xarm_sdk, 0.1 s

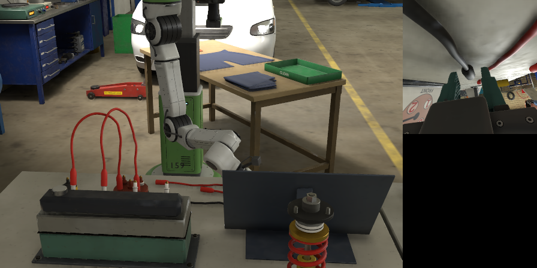R 697 393 785, 6 76 -65, -100 8 0, 36. Base. Camera 2138 318 1578, -93 -9 -36, -9 100 -1
arm.set_servo_cartesian([697.0, 393.1, 785.1, 179.9, 49.3, -94.7])
arm.set_gripper_position(322)
base.move(0.0, 0.0, 0.0)

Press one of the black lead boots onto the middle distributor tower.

arm.set_servo_cartesian([697.9, 399.2, 778.7, 180.0, 49.6, -94.9])
arm.set_gripper_position(0)
